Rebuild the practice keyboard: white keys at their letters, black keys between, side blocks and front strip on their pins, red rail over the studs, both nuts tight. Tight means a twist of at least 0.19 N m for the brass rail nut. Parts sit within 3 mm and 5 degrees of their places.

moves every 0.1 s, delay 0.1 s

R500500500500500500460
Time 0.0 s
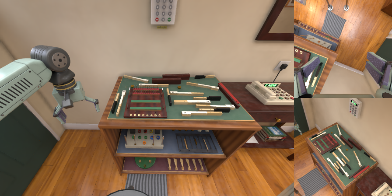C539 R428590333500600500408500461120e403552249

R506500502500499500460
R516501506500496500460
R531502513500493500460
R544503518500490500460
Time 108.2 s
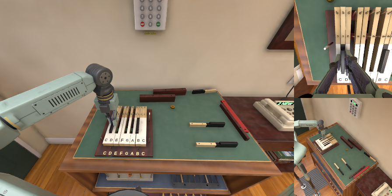C539 R455608341500600500600500497010e406552265

R500500500
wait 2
R500500500500500500515
R500500500500500500507
hold
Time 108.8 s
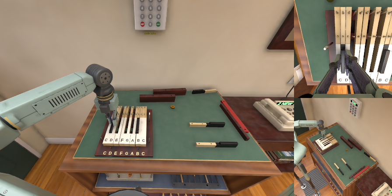C539 R455608341500600500600500497017e406552265

hold
hold
hold
R501491500
R504483500500502500500
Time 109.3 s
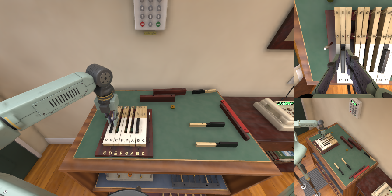C539 R456606340500600500600500497017e406552265

R519480500500507500500
R535481501500512500503
R549484502500517500500
R558487502500520500500
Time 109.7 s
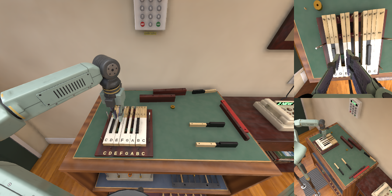C539 R469598341500600500598500480020e410547273

R562489502500521500500
R563490502500522500500
R562492501500522500500
R562494501500521499500
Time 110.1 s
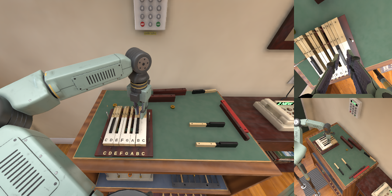C539 R493594341499600500588501453020e418543287

R562495502500521499500
R562495502500521499500
R563496502500522499500
R563497502500522499500
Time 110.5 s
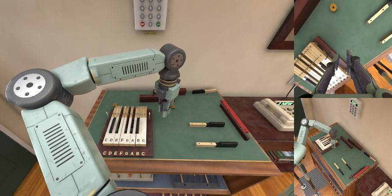C539 R524592342499600500566500424020e440540310

R563498502500522499500e551504534
R564498502500522499500e554505531
R563500502500522499500e556505526
R563501502501522499500e557505521
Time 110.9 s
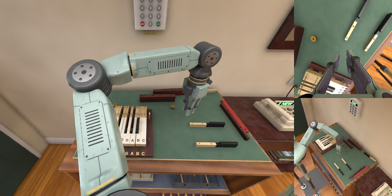C539 R551591342500600499537499407020e464541323

R563503502501522499500e559507517
R562504502501521499500e559509513
R554507502501518499500
R545511502501516500500
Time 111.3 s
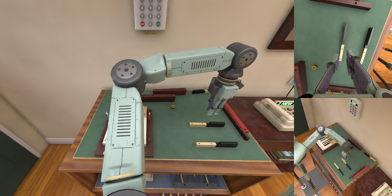C539 R578592342500600500507500400020e489545329

R528515502500510500500
R511516502500504499500
R502510502
hold
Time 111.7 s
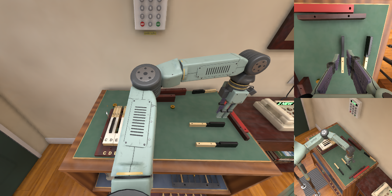C539 R585598342500600500497500400020e497548330

hold
hold
R499501501
hold
R500500500
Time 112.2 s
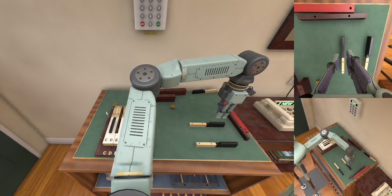C539 R585598343500600500497500400020e497548330

hold
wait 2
R500511500
R500522500
R500531500
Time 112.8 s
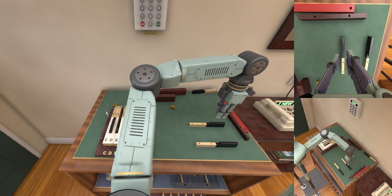C539 R585601343500600500497500400020e496550330

R500532500
R500525499
R500515500
R500507500
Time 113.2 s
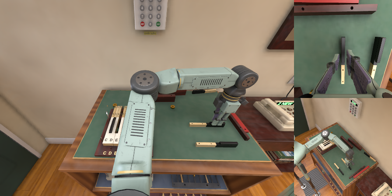C539 R585613342500600500498500400020e496555332

hold
R500500500500501500500
R500499500500501500480
hold
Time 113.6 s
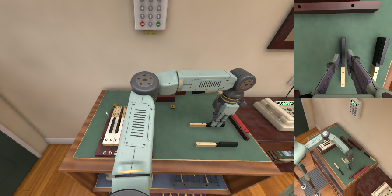C539 R585614343500600500497500400020e496556332

hold
hold
hold
hold
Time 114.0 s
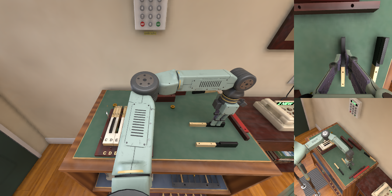C539 R585614343500600500497500400010e496555332

hold
hold
R500490499
R499479499
R494471500500502500500
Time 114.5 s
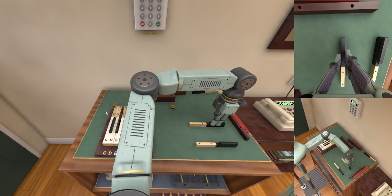C539 R585611342500600500497500400010e496553331

R486469500500506500500
R469471499500513500500
R452474499500520500500
R443479499500524500500
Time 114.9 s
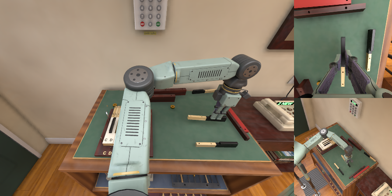C539 R575598342501600501482501402010e483548330

R441483498499525500500
R440487498499526500500
R438489498499526500500
R437491498500526500500e447508481
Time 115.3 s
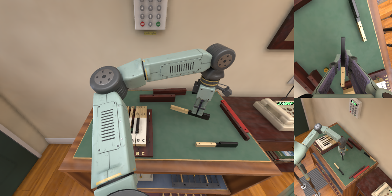C539 R553591342502600501451502413010e465549326

R438493498500527500500e447502474
R438495498500527501500e449500469
R438496498500526501500e451500465
R437499498500527500500e453497459
